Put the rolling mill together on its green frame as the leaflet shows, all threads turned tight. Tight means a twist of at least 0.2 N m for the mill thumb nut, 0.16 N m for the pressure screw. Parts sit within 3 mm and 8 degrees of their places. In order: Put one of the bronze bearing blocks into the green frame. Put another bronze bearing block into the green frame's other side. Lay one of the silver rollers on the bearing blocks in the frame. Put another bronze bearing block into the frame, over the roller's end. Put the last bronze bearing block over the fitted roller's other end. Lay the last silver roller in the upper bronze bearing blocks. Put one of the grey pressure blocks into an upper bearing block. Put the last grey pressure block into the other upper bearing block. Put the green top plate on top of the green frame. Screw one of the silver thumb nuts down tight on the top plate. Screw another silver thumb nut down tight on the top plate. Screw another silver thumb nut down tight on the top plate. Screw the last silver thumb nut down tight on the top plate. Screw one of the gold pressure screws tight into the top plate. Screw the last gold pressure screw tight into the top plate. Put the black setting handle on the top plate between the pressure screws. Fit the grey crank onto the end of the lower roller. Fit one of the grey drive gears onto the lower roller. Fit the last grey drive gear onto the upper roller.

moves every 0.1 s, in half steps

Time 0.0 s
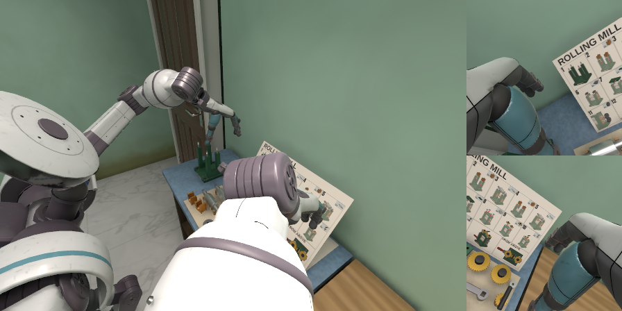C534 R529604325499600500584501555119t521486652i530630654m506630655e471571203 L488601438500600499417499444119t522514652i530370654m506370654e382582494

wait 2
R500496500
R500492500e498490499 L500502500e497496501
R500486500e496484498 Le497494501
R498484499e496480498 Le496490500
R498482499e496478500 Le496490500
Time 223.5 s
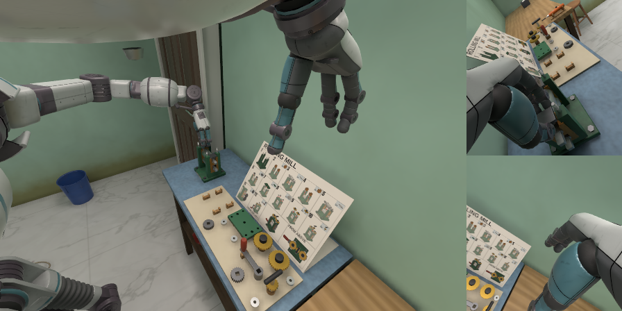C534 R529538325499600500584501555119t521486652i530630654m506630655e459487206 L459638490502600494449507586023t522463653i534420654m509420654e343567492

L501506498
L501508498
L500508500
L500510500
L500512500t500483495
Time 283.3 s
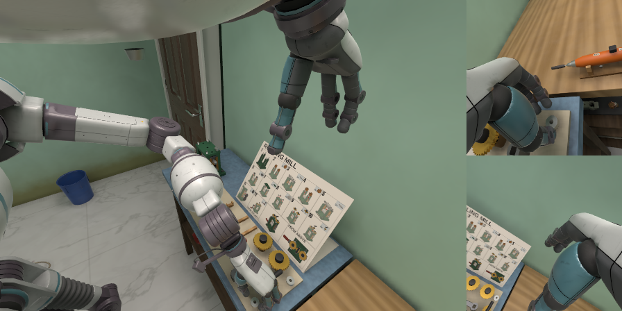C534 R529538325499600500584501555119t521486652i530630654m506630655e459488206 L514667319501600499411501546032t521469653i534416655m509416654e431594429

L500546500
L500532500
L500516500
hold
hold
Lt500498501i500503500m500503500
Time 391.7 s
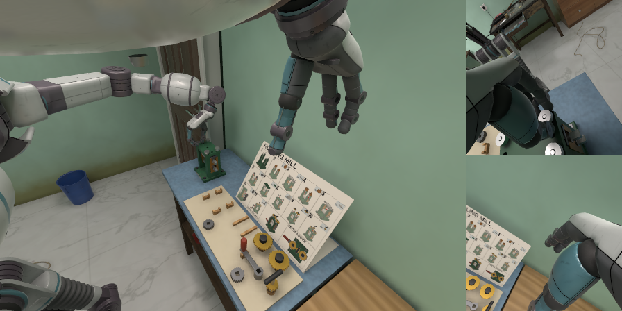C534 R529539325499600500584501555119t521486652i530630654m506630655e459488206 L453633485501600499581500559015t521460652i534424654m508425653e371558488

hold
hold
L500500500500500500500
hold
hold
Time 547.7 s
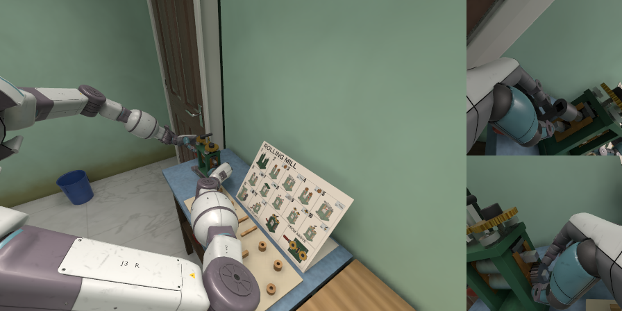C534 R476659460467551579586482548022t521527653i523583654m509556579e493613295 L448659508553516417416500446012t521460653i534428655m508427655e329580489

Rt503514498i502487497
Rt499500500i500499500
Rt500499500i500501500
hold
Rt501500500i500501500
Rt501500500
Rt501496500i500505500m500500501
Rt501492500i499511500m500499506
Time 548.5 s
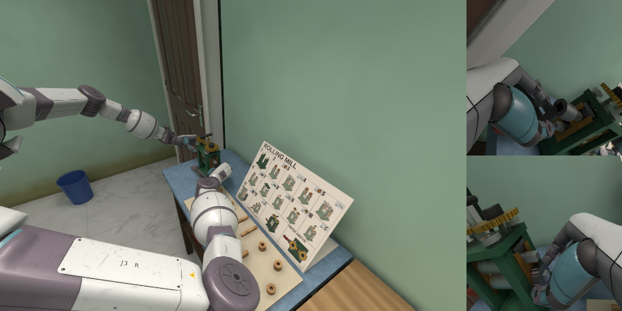C534 R476659460466551579586482548026t521525653i523586655m509556579e493613295 L448659508553516417416500446012t521460653i534428655m508427655e329581489

Rm500500507 Lt503474490m500513493
R500500500t500497500i499506500m500500507
Rt500501500i499501500m500500507
Rm500499506
R504494491m500499505
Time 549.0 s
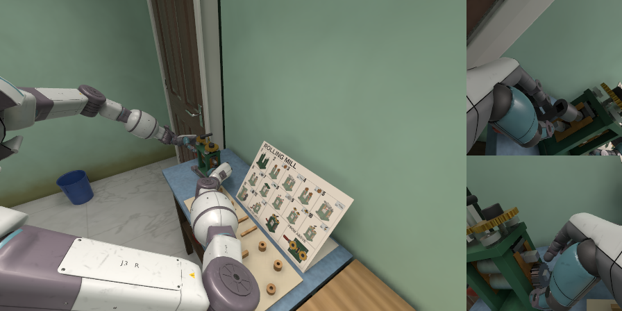C534 R476659460466551579586482548035t521520653i521596655m509555590e493613295 L448659508553516417416500446012t521460653i534428655m509427655e329581489

R511482474e513482475
R519472452496502498500e525462459
R522468435493502497500e536444448
R521474424483502494500e542424451
R517484418473504492500e546406461
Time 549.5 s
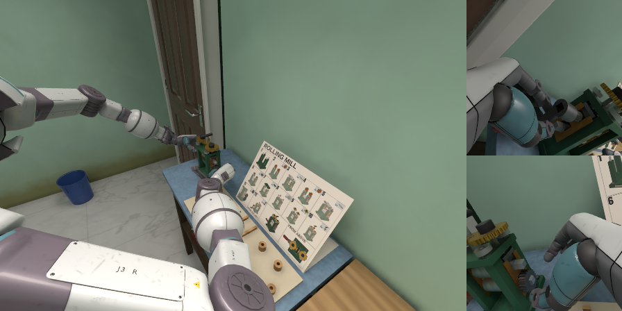C534 R480654448469556577586483547034t521520653i521596655m509555592e499603285 L448659508553516417416500446012t521460653i534428655m509427655e329581489

R515488417464508488500e545396472
R512496415460508487500e539398480
R510500415460506487500e533406484
R512496415460506487500e526410485
R512496415459508488500e522420490
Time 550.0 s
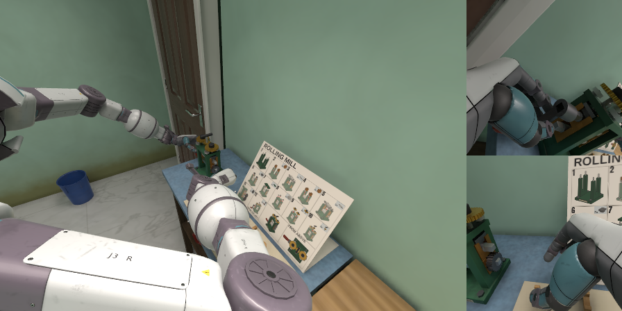C534 R483654426481579558588488546034t521520653i521596655m509555592e508581279 L447659508553516417416500446012t521460653i534428655m509427654e329581489

R512496415459508488500e518426493
R512498415457508488500e515432496
R513498418457508488500e512438499
R513496418458508486500e509442504
R511502417459506488500e506452505
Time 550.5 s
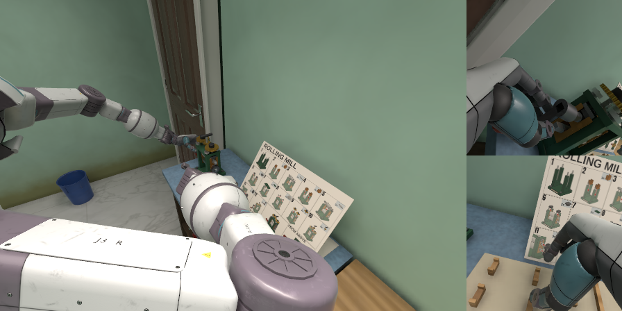C534 R487654404494595531590493542034t521520653i521596655m509555592e511566277 L448658508553516417416500446012t521460653i534428655m509427654e329580489

R511500417459508488500e506456507
R513498418459508488500e504460511 Lt504474491
R513500418458508486500e504464515
R513502418458508486500e503470517
R512500420458508486500e504474520
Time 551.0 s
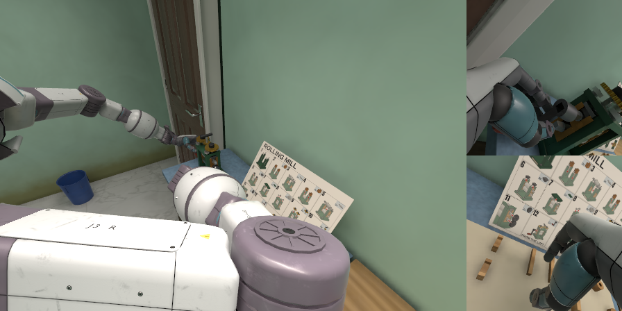C534 R491654382505600499592496538034t521520653i521596655m509555592e512557277 L448659508553516417416500446012t521460653i534428655m509427654e330581489

R511502417459508488500e503478519
R511504417459508488500e503482519
R514502419460510487500e502484521
R514502421460508487500e501488522
R512504424462508487500e502494521
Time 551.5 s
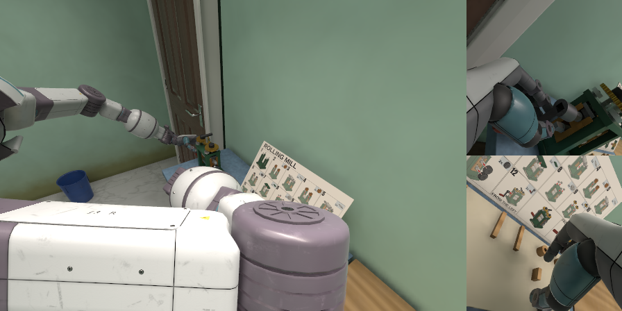C534 R494655360514593467594497533034t521520653i521596655m509555592e512553280 L448658508553516417416500446012t521460653i534428655m509427654e329580489

R511504437467506490500e501496518
R508502453475506491500e501498518
R504502471485504495500
R501502487
R501500498496500498500
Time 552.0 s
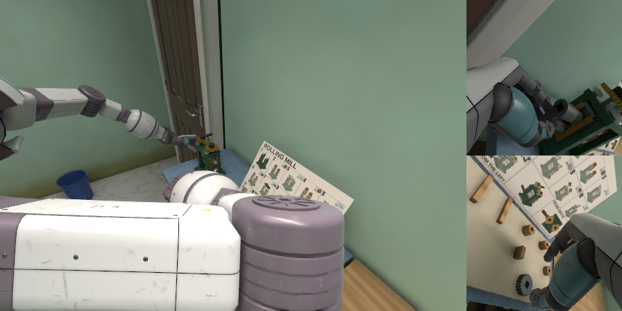C534 R496655349518585451596497529034t521520653i521596655m509555592e512552282 L448659508553516417416500446012t521460653i534428655m509427654e329581489

R502498501
hold
R501502498
R504516491500504500500
R508534482498508499500
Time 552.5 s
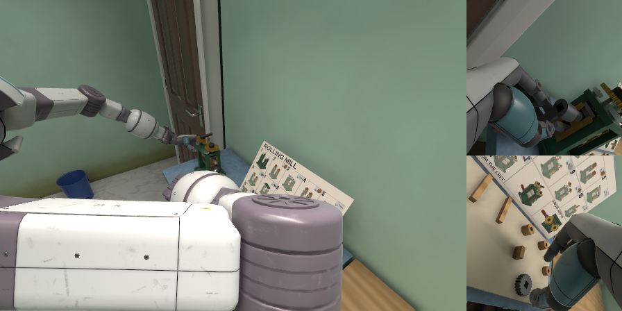C534 R496656348518585450596497529034t521520653i521596655m509555592e512553282 L448658508553516417416500446012t521460653i534428655m509427654e329580489

R515552472497510501500
R517558468498508499500e498528490
R515556467498506499500e497524488
R509546471e497520488
R506534476e498516486 Lt505474491
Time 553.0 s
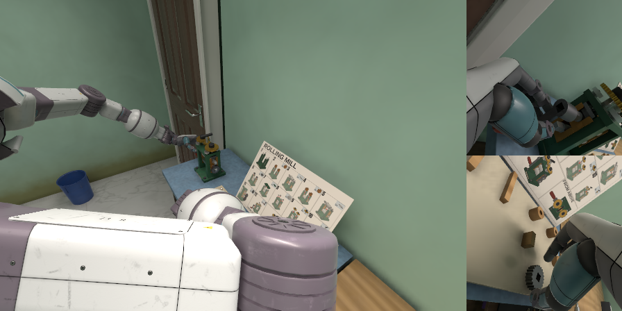C534 R500669341515584447597497523034t521520653i521596655m509555592e512560280 L448658508553516417416500446012t521460653i534428655m509427654e330580489

R502526481e500512489
R502514490e501506494
hold
hold
hold
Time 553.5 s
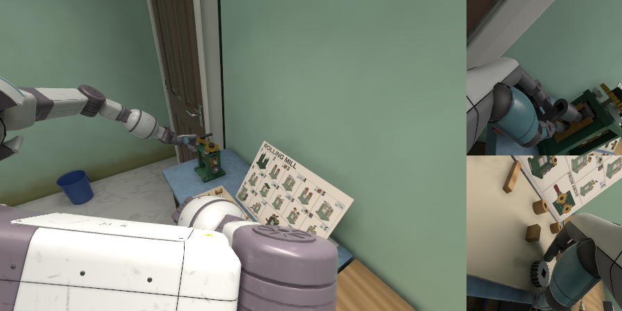C534 R500672339515584447597497523034t521520653i521596655m509555592e512561278 L448658508553516417416500446012t522460653i534428655m509427654e329580489

hold
Rt500503500i500497500
R500500500t500505500i501495500
R500502500
Rt500504500i501495500
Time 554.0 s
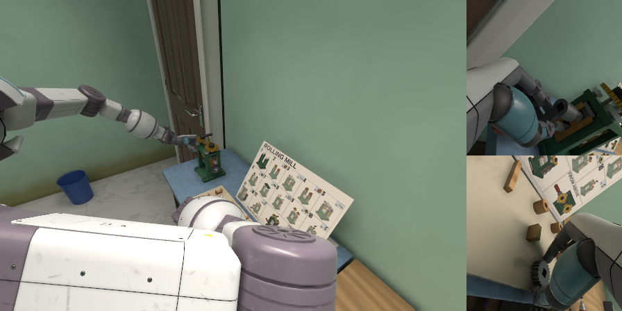C534 R500672339515584447597497523028t522524653i522591655m509555592e512561278 L448659508553516417416500446012t522460653i534428655m509427654e329581489

Rt500504500i500495500
hold
Rt500504500i501495500
Rt500504500i501494500
Rt499500500
Rt500499500i501493500
Rt500506499i501493499
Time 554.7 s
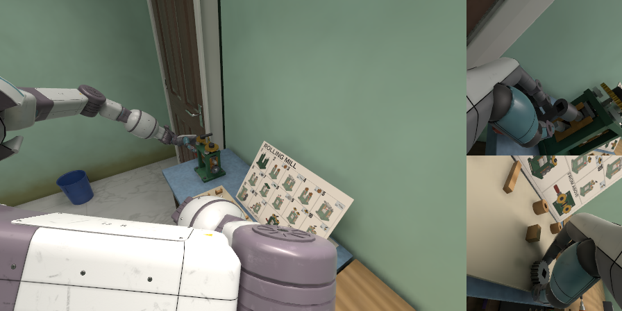C534 R500672339515584447597496523023t521527653i522588656m509555592e512561279 L448659508553516417416500446012t522460653i534428655m509427654e329581489

Rt501517497i502482496m500500497
Rt502527493i504473492m500499496
Rt502528492i505470490
Rt502528492i505469490m500500496
Rm500500496
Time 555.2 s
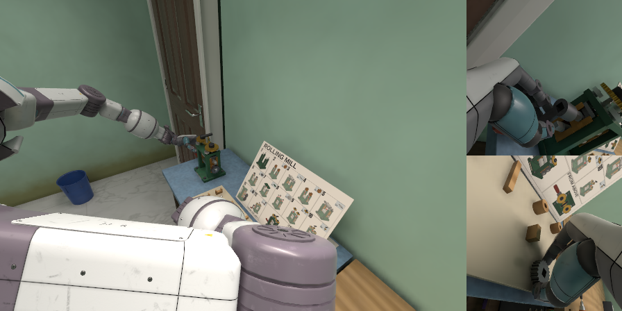C534 R500672339515584447597496523019t521531653i522586655m509554587e512562279 L448659508553516417416500446012t522460653i534428655m509427654e329581489

Ri505470491m500500496
Rm500500496
hold
Rm500500496
R498488499
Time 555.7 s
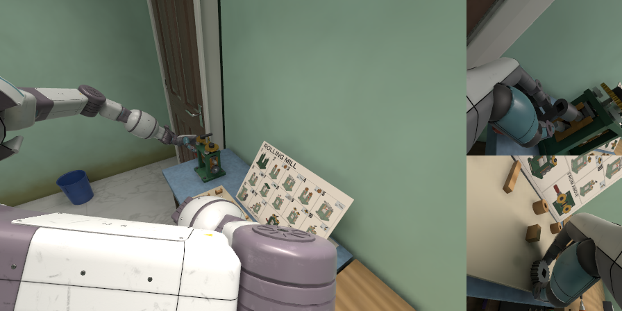C534 R500672339515584447597496523019t521531653i522586655m509554581e512562279 L448659508553516417416500446012t522460653i534428655m509427654e329581489

R498464499
R499444513505500502500t502526493i504473492m500501498e502464481
R495436535515498507500t502519496i503480495e501458478
R491448559526496511500t502519495m500502498e500468480
R490466577531494514500t502522494i503477494e499484482
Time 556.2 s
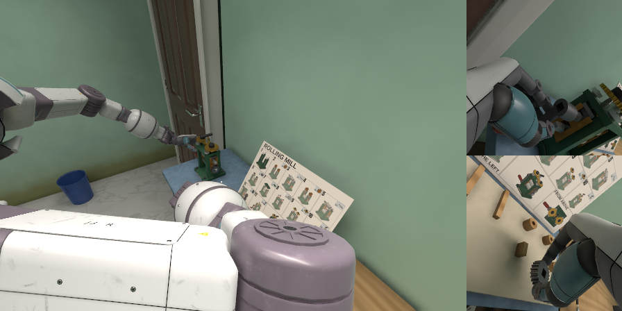C534 R499660347512590458597499525020t521530653i523586655m509556578e512554274 L448658508553516417416500446012t522460653i534428655m509427654e330580489

R490482585535494516500t502525493i504475493e500496485
R491486588539492515500t503528492i505472491e498502484
R489488587539492515500t503529492i505471491e497506481
R488488586539492515500e497510483
R489486589541494516500e498512486
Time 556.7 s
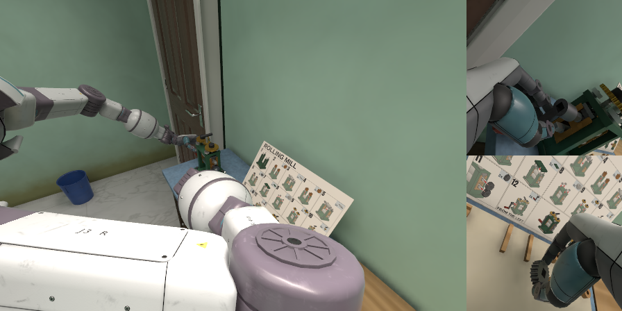C534 R495657371501599488595503531020t521530653i523586655m509556578e511555272 L448658508553516417416500446012t522460653i534428655m509427654e329580489

R489492587541494516500e498518486
R489492587541492516500e497524488
R491488588539492515500e496524489
R489492587539492515500e496530494
R489492587541494516500e495536496
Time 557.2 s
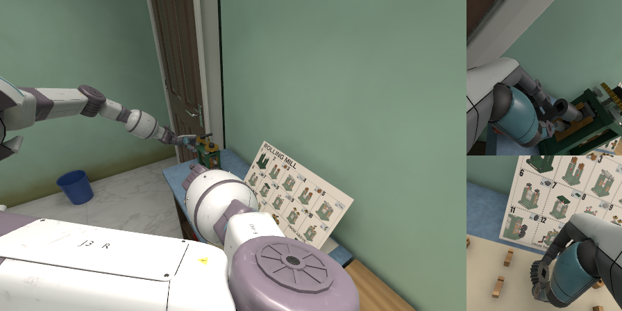C534 R492655394487597519592505538020t521530653i523586655m509556578e511560271 L448659508553516417416500446012t522460653i534428655m509427654e329581489

R489492587541494516500e495538498
R489494587541494516500e495546502
R489494589541492516500e493550506
R489494589541492516500e491558509
R490494590541494516500e488564512
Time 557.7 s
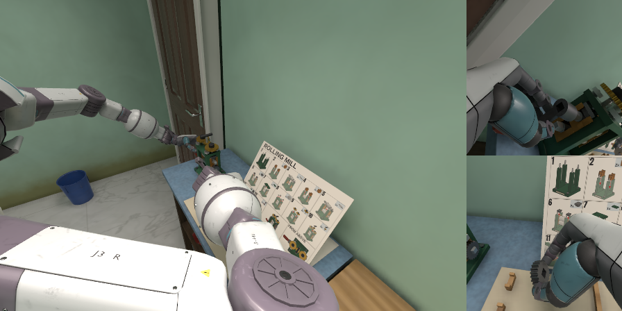C534 R489652418472583548589504545020t521530653i523586655m509556578e510570273 L448658508553516417416500446012t522460653i534428655m509427654e329580489

R489496589541494516500e484572517
R489498589542494514500e480580520
R489496589542494514500
R485500587537494515500t504529491m500500501
R481498586534496513500
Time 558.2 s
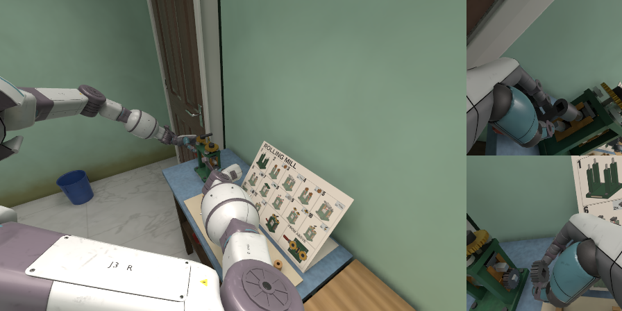C534 R485650441459560568586500551020t521530653i523586655m509556578e505588280 L448659508553516417416500446012t522460653i534428655m509427654e329581489

R479498576525498509500
R477502557e478550540
R481498538e489524530
Re493512515
R495504502502500501500
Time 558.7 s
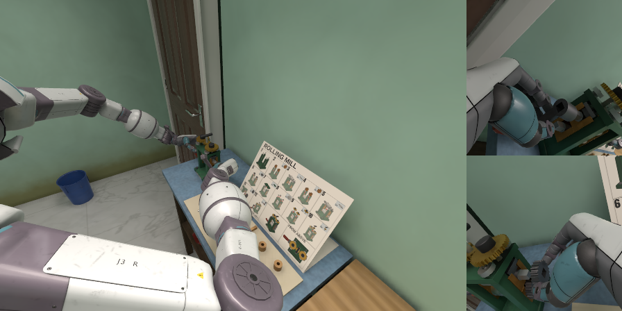C534 R481649452457554573586499551020t521531653i523586655m509556579e501599288 L447659508553516417416500446012t522460653i534428655m509427654e329580489

hold
hold
hold
hold
R500498500499502502500t505529491
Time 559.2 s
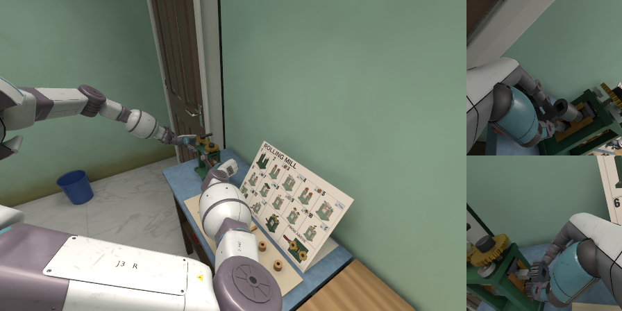C534 R481649452457553573586499552020t521531653i523586655m509556579e501600288 L448659508553516417416500446012t522460653i534428655m509427654e329580489

R497498501497506503500
R494498504497508503500
R492500507 Lt503473490i498513495m498513494
R493500510e501498513
R493498510
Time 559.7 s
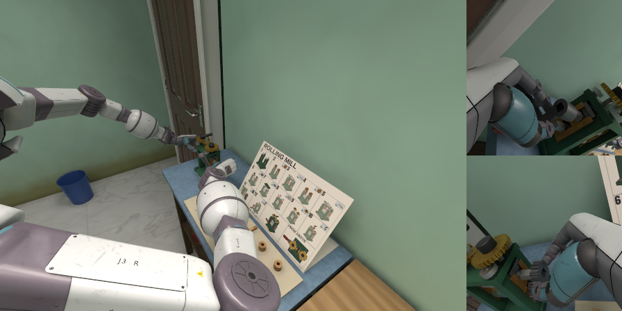C534 R479649453459554574588501548020t522531653i523586655m509556579e500600290 L448659508553516417416500446012t521460653i534428655m508427654e330581489

R493498510
R494500508
R494498508
R494498508
R494500508
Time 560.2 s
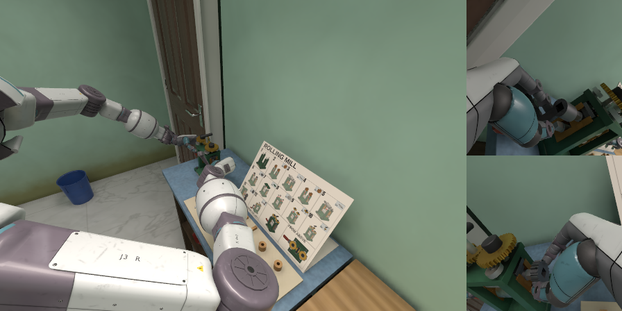C534 R478649456459554574588501548020t522531653i523586655m509556579e500600292 L448659508553516417416500446012t521460653i534428655m508427654e329580489

R494500508
R493498510
R493498510
R493498510
R494498508
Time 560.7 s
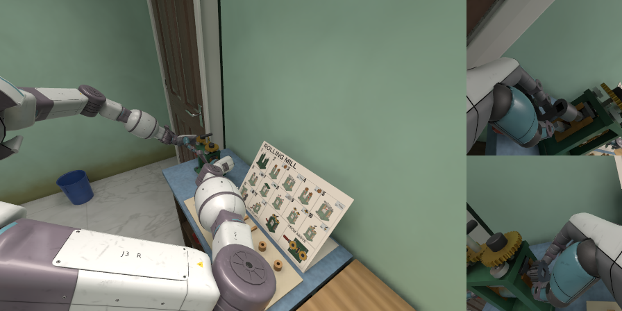C534 R476649458459554574587501548020t522531653i523586655m509556579e500601295 L448659508553516417416500446012t521460653i534428655m508427654e329580489

R494498508
R494498508
R495498506
Lm500512495
R499498502
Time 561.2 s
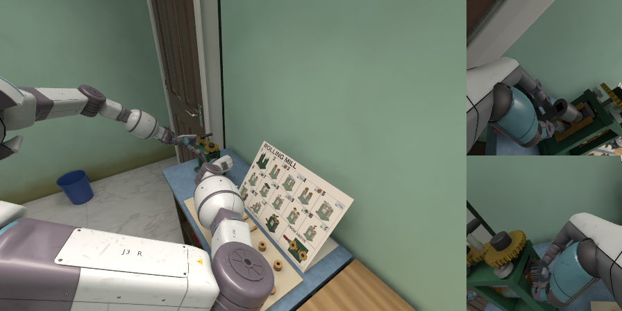C534 R475649460459554574588501548020t522531653i523586655m509556579e499602296 L448659508553516417416500446012t521460653i534428655m509427655e329580489

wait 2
Rt504522494i503478494 Lt504474491m499513494
Rt501508499i501492499
Rt500499500i500501500
hold
Rt501500500i500501500
Rt501500500
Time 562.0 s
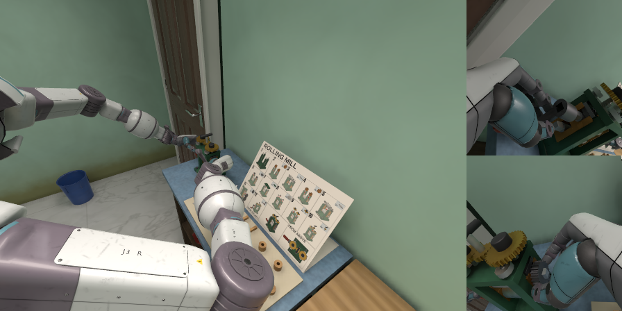C534 R475649460459554574587501548024t521528653i523588655m509556579e499602297 L448659508553516417416500446012t521460653i534428655m509427655e329580489

Rt501498500i500502500
Rt500494499i499506499m500499504
Rt500493500i499507499m500498508
Rt500496500i499504500m500498509
R502498496t500499500i499500500m500499509
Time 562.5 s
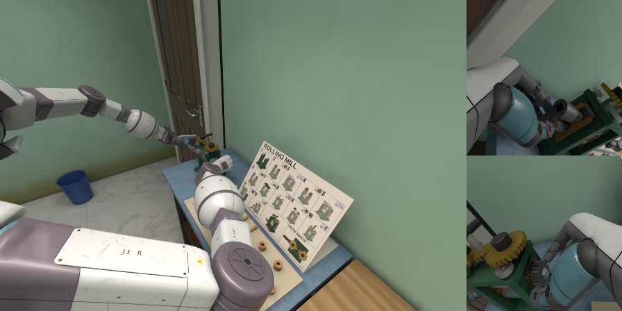C534 R475649460459554574588501548032t522522653i522595655m509554587e499602297 L448659508553516417416500446012t521460653i534428655m509427655e330581489

R507488484t500501500i500499500e511482485
R517476468i500499500m500500504
R520464450
R512462435
R494456421e516468426
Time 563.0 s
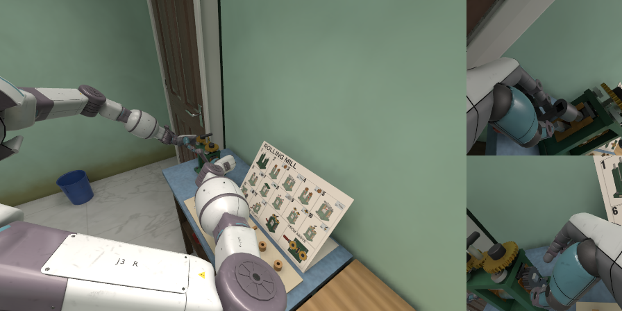C534 R478642449459554574588501548031t522523653i522594655m509554592e502597287 L448659508553516417416500446012t521460653i534428655m509427655e329581489

R474458412e510470419
R463458407e505472415
R458458407e499476414
R461460410e499478419
R465464421e498478427 Lt505474491m499514493
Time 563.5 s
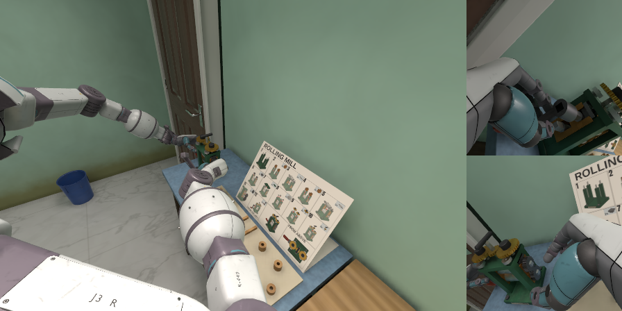C534 R470632426459554574588501548031t522523653i522594655m509554592e503591267 L448659508553516417416500446012t521460653i534428655m509427655e330580489

R475474438e497482444
R481480459e496484461
R489492480
hold
R500500500
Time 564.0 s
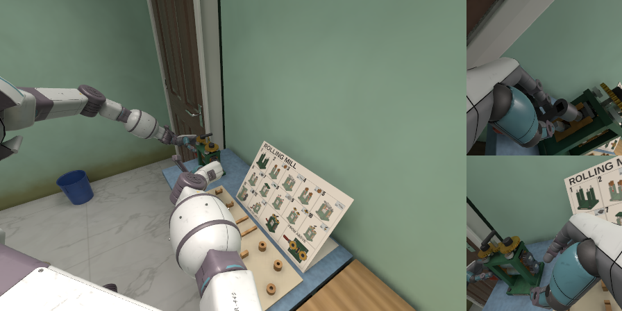C534 R466629419459554574588501548031t522523653i522593655m509554592e502588258 L447659508553516417416500446012t521460653i534428655m509427655e329581489

R500500500
hold
L501498498503498499500
L504496495504494500500
L506496492504492500500
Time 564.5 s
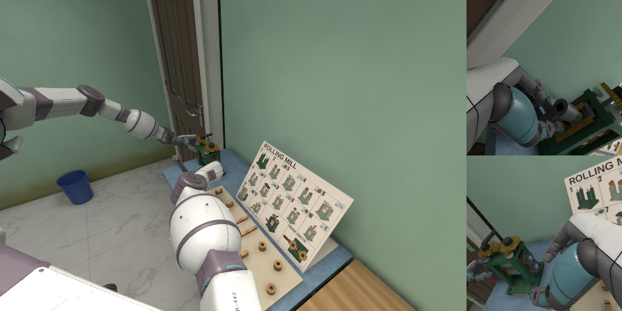C534 R466629419459554574588501548031t522523653i522593655m509554592e502588258 L448658508555517418417501444012t521460653i534428655m509427655e328580489

L509496489504494500500
L506498492504496500500
L504498495
hold
hold
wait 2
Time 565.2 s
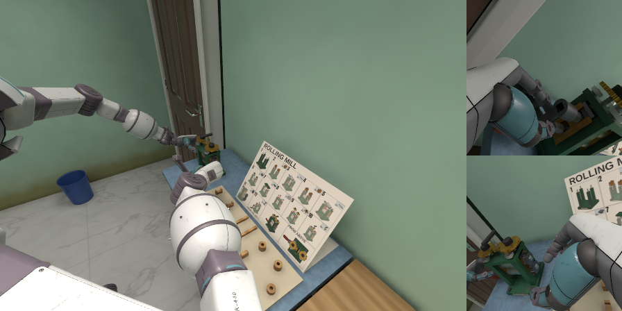C534 R466629419459554574588501548031t522523653i522593655m509554592e502588258 L449658507557519420418502442012t521460653i534428655m509427655e326579489

L502500495498498499500
L504502491
L505502489
L507498490
L507498490
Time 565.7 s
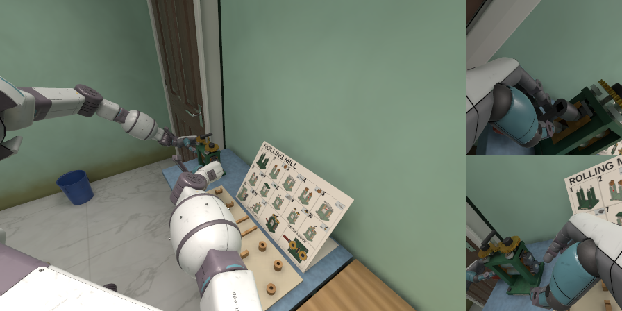C534 R466629419459554574588501548031t522523653i522593655m509554592e502588258 L450658505558518420419502442012t521460653i534428655m509427655e326580489

L508498488
L507498490
L507498490
L507500490
L507500490
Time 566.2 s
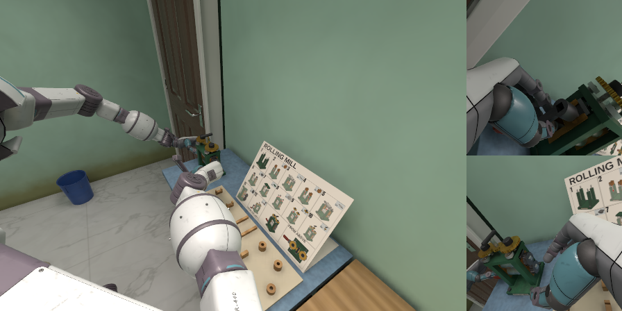C534 R466629419459554574588501548031t522523653i522593655m509554592e502588258 L452658502558518420419502442012t522460653i534428655m509427655e326580489

L503498493
L502498496
hold
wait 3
L501498498
hold
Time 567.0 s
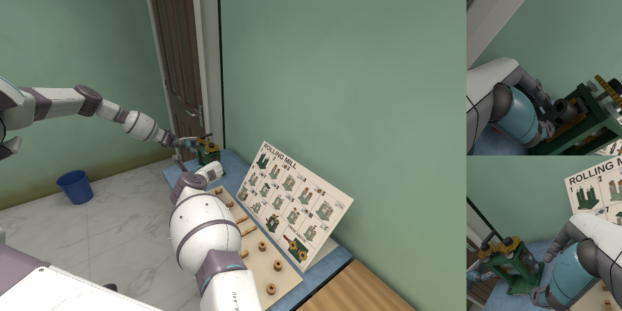C534 R466629419459554574588501548031t522523653i522593655m509554592e502588258 L453658501558518420419502442012t521460653i534428655m509427655e326580489

hold
Lt503485496i499507498m499508497
Lt500499500i500501500m500501500
Lt500501500i500499500m500499500
hold
Lt501500499i500499499m500499499
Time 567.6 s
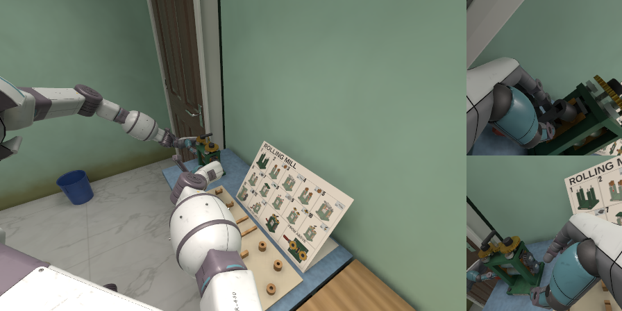C534 R466629419459554574588501548031t522523653i522593655m509554592e502588258 L453658501558518420419502442016t521463653i534427655m509426655e326580489

Li500499500m500499500
Lt501503500i500495500m500495500
Lt501508500i499489500m500491500
Li499491500
Lt500504500
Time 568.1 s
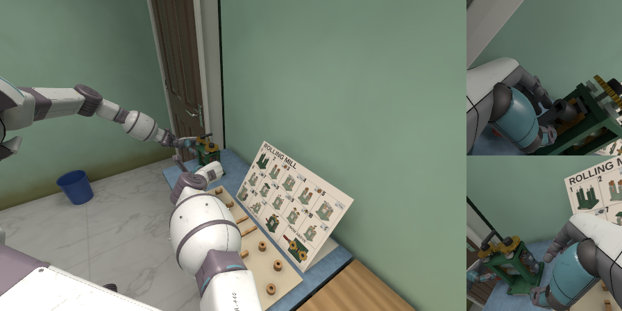C534 R466629419459554574588501548031t522523653i522593655m509554592e502588258 L453658501558518420419502442033t522470653i534417655m509417655e326580489

Lt500499500i500499500
hold
L495498506
L486494522
L475488537e497486503
L464480545t499499501
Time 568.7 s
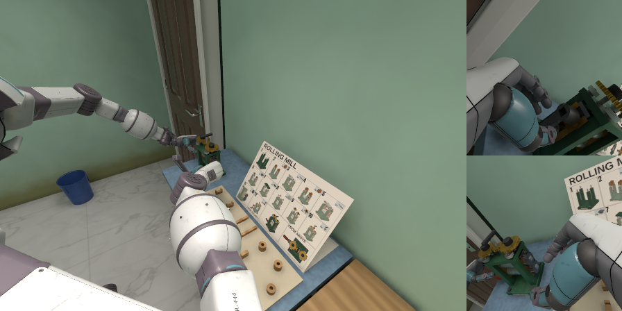C534 R466629419459554574588501548031t522523653i522593655m509554592e502588258 L449657506558518420419502442032t522468653i534416655m509416655e325579489

L455466541
L445450530
L438432516
L433424503
L434424495
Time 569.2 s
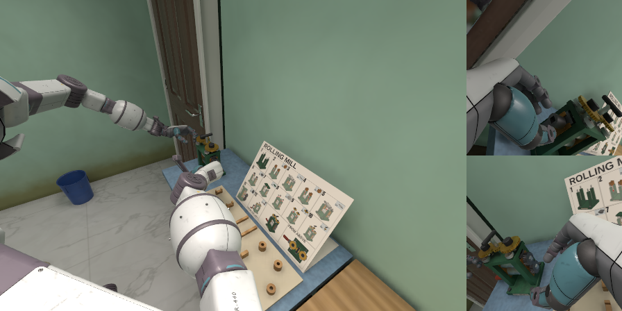C534 R466629419459554574587501548031t522523653i522593655m509554592e502588258 L435642511558518421419502441031t521467654i534416655m509416655e312569490

L442430494
L453442497
L465456500
L478474499
L489488500
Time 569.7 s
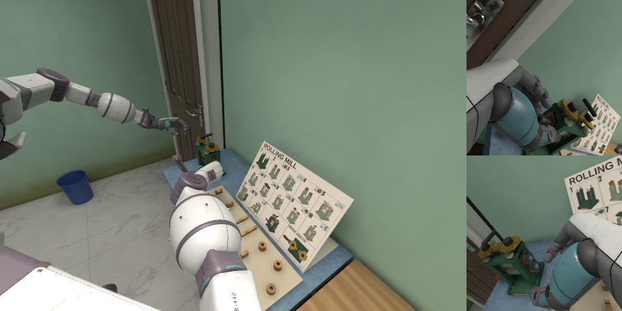C534 R466629419459554574587501548031t522523653i522593655m509554592e502588258 L425631510558518421419502441031t521467654i534416655m509416655e297561487

hold
hold
hold
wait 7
L500498500
hold
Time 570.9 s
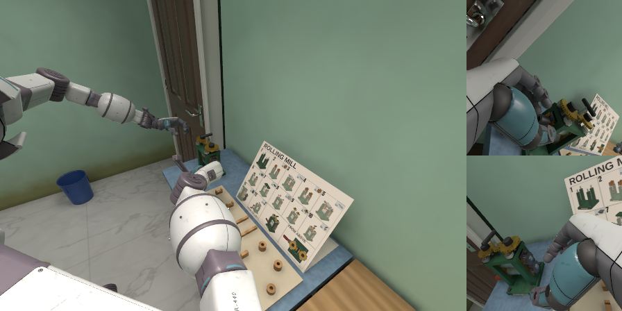C534 R466629419459554574588501548031t522523653i522593655m509554592e502588258 L425631510558518420419502442031t521467654i534416655m509416655e297561487

hold
hold
hold
hold
hold
